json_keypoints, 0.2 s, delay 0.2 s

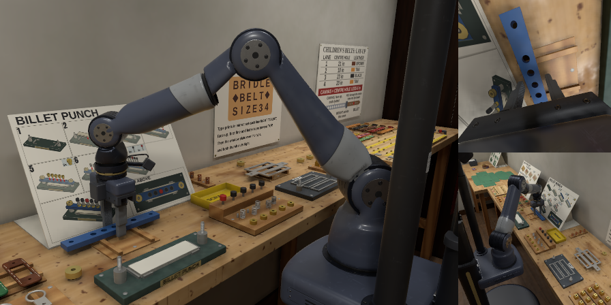R 479 364 23, 0 0 -100, -100 -1 0, 45. Base. Camera -239 779 413, 65 -72 -26, -74 -68 3
{"arm": {"points": [478.4, 363.8, 143.2, 511.1, 364.2, 23.3, 446.3, 363.6, 23.1]}, "base": [0.0, 0.0, 0.000]}

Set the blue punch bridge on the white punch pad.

{"arm": {"points": [478.8, 364.4, 140.4, 491.6, 364.6, 20.5, 466.8, 364.4, 20.4]}, "base": [0.2, -0.2, 0.001]}
